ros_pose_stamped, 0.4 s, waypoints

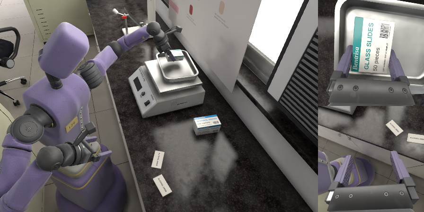R 305 -81 199, 19 78 -59, 96 -28 -7, 68. L 285 538 185, 40 33 -85, 63 -78 -1, 59. Camera 664 -377 819, -31 63 -71, 90 44 0
right_pose: {position: {x: 0.3051, y: -0.0814, z: 0.1985}, orientation: {x: -0.722, y: -0.523, z: -0.343, w: 0.294}}
right_gripper: {position: 0.0680}
left_pose: {position: {x: 0.2846, y: 0.5375, z: 0.1852}, orientation: {x: -0.908, y: -0.321, z: -0.252, w: 0.094}}
left_gripper: {position: 0.0595}

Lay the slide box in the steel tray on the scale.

right_pose: {position: {x: 0.3050, y: -0.0813, z: 0.1986}, orientation: {x: -0.722, y: -0.523, z: -0.343, w: 0.295}}
left_pose: {position: {x: 0.2836, y: 0.5371, z: 0.1597}, orientation: {x: -0.907, y: -0.322, z: -0.254, w: 0.093}}
left_gripper: {position: 0.0566}
